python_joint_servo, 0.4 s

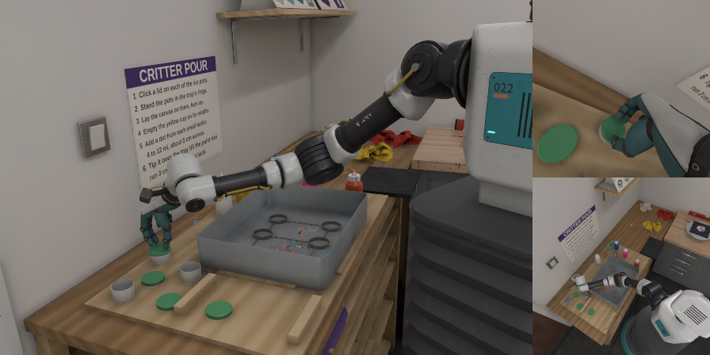R joints 11 49 69 15 -67 64, 399 -681 64, 0 0 -100, 31 -95 0, 31, tips 15 24 124, 24 70 125, 6 69 125, -10 40 66, -21 39 59. Torso joints 445. Base. Camera 762 333 568, -54 -78 -32, -81 58 -4
arm.servo_j([0.183, 0.849, 1.207, 0.258, -1.175, 1.118])
arm.gripper.move(0.031)
arm.move_thumb(0.015, 0.024, 0.124)
arm.move_index(0.024, 0.070, 0.125)
arm.move_middle(0.006, 0.069, 0.125)
arm.move_ring(-0.010, 0.040, 0.066)
arm.move_little(-0.021, 0.039, 0.059)
torso.move(0.445)
base.move(0.000, 0.000, 0.000)

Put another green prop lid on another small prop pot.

arm.servo_j([0.192, 0.831, 1.180, 0.241, -1.155, 1.113])
arm.move_thumb(0.015, 0.023, 0.124)
arm.move_middle(0.006, 0.070, 0.125)
arm.move_little(-0.021, 0.039, 0.060)
